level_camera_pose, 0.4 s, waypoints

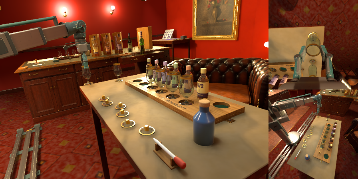R -321 172 1076, 0 100 0, -44 0 90, 45. Base. Camera 309, -3 31 95, 100 9 0
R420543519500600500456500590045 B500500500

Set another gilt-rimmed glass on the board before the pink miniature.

R444528511500600500456500590036
